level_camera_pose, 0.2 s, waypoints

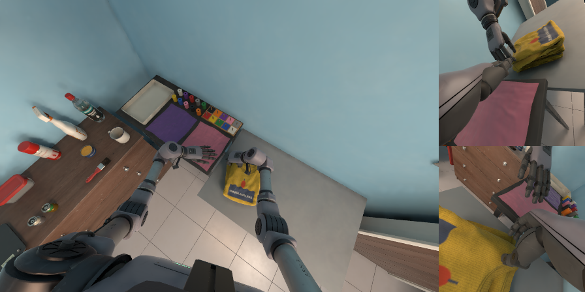R 93 884 220, 9 99 -9, -91 12 39, 42, tips 15 18 124, 23 76 125, 5 75 125, -13 75 122, -34 76 110. L -122 865 246, 10 99 2, -99 10 -12, 30, tips 55 -104 74, 30 -143 97, 5 -154 102, -20 -145 98, -44 -122 85. Base. Camera 991, 0 93 36, 100 0 0
R523721305509599491409512539042t500500500i500500500m500500500r500500500l500500500 L470716311510599502401510488030t500500500i500500500m500500500r500500500l500500500 B500500500

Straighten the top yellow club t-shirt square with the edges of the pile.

R523723305510599490409513539042 L469717312509600501401509491030i500501501l500500501
